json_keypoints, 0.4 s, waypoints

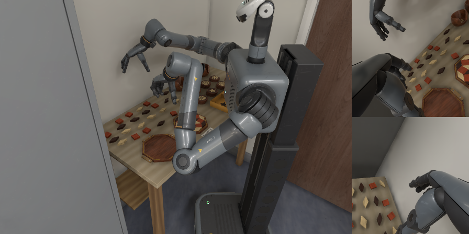R 550 -256 329, 0 0 -100, 100 0 0, 96, tips 17 -13 122, 29 106 123, 6 107 125, -18 107 121. L 393 -48 304, 0 0 -100, -65 76 0, 78, tips 17 13 122, 29 -105 124, 6 -59 108, -14 -63 113. Base. Camera 331 872 868, 2 -80 -59, -100 -1 -1
{"right": {"points": [549.7, -256.5, 448.6, 491.6, -256.4, 328.6, 607.6, -256.5, 328.6], "thumb": [16.8, -12.7, 121.9], "index": [29.1, 106.0, 123.5], "middle": [5.6, 107.0, 124.6], "ring": [-18.0, 106.8, 121.1]}, "left": {"points": [392.7, -48.1, 423.9, 361.2, -10.7, 303.8, 424.7, -85.8, 304.0], "thumb": [16.9, 12.7, 121.9], "index": [29.0, -105.0, 123.7], "middle": [5.6, -59.3, 107.5], "ring": [-14.2, -62.8, 112.6]}, "base": [0.0, 0.0, 0.000]}

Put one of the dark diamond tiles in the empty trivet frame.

{"right": {"points": [549.7, -256.4, 448.6, 491.6, -256.3, 328.7, 607.6, -256.4, 328.6]}, "left": {"points": [392.8, -47.9, 423.9, 363.7, -13.4, 303.8, 422.3, -82.8, 304.0], "index": [29.1, -106.0, 123.5], "middle": [5.6, -43.0, 76.4], "ring": [-12.9, -39.5, 69.2]}}
